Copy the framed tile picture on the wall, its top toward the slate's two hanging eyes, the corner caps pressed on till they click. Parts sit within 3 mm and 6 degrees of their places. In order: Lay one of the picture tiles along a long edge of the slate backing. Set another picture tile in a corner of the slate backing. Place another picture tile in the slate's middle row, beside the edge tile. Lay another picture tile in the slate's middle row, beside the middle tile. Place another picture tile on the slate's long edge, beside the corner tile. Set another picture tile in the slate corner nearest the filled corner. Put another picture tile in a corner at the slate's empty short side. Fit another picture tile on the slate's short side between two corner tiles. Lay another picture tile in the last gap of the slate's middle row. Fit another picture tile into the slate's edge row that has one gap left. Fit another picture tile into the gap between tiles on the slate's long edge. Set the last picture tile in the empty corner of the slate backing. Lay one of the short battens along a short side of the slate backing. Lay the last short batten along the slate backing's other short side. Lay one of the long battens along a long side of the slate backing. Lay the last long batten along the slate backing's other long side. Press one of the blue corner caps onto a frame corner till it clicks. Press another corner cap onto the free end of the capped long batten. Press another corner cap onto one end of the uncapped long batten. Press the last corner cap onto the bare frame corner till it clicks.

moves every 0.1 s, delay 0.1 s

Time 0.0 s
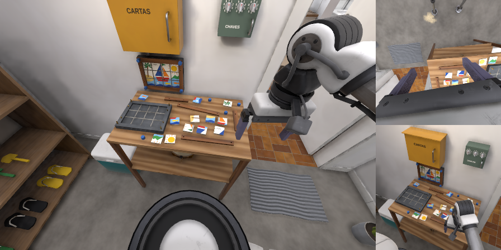C549 R550580306501600499400501502110e582544225

hold
B504502500
B515505500
B531510500
B545515499
B553519499
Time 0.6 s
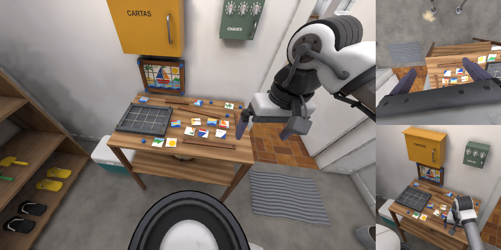C549 R550580307501600500400501502110e582545226

B556520499
B553519499
B545516499
B533512500
B518506500
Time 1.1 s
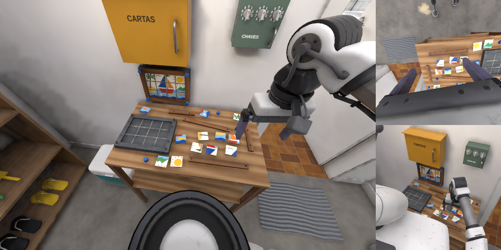C549 R550580306501600499400501502110e583544223

hold
hold
hold
hold
hold
